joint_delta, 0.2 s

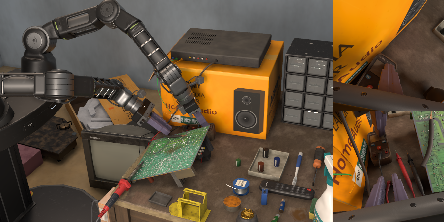R joints -15 93 39 81 40 -68 112, 569 236 740, 77 12 -63, 16 -99 0, 19. L joints 16 60 21 74 99 -44 81, 722 259 776, 41 22 -88, 55 -83 5, 0. Torso joints 532. Camera 1281 -1201 1785, -38 77 -51, 91 41 -6

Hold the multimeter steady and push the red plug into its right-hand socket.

R500501499500500500500481 L501507498495499502498501
